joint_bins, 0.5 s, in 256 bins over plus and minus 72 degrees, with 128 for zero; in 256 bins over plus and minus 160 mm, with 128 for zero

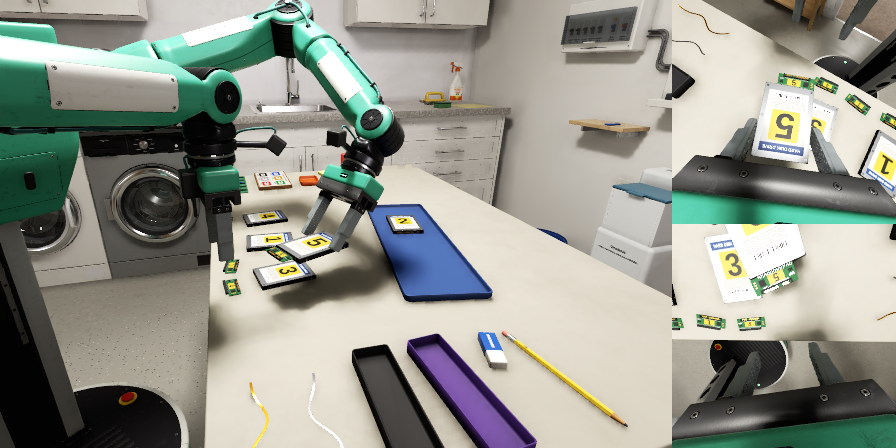R joints 97 -9 -96 86 -83 85 -149, 452 201 917, 0 -2 -100, 90 -44 1, 63. L joints -52 121 27 98 151 -61 76, 524 354 892, -15 -60 -78, -97 26 -1, 69. Torso joints 562. Camera 908 -124 1163, -55 74 -38, 80 60 0

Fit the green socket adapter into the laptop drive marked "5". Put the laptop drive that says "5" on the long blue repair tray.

130 135 130 139 129 128 132 146 137 112 117 116 126 137 145 138 128
